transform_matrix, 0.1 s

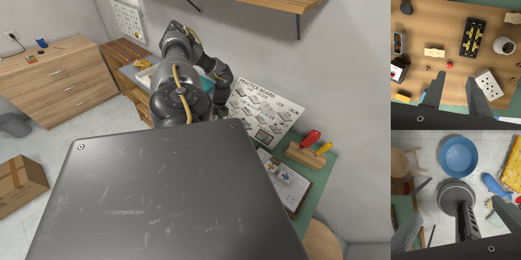R 309 -400 545, 0 0 -100, -64 -76 0, 110. L 281 619 172, -1 0 -100, 48 -88 0, 33. Base. Head 80 52. Camera 62 74 822, 11 60 -79, 98 -17 0
right matrix: 0.765 -0.644 -0.004 0.309 -0.644 -0.765 0.003 -0.400 -0.005 0.001 -1.000 0.545; gripper: 0.110
left matrix: 0.875 0.483 -0.006 0.281 0.483 -0.875 -0.003 0.619 -0.007 -0.001 -1.000 0.172; gripper: 0.033
base: 0.000 0.000 0.000
head: 1.395 0.911

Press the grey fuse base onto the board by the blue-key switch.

right matrix: 0.765 -0.644 -0.005 0.310 -0.644 -0.765 0.002 -0.400 -0.005 0.001 -1.000 0.545
left matrix: 0.875 0.484 -0.003 0.251 0.484 -0.875 0.002 0.675 -0.002 -0.003 -1.000 0.145
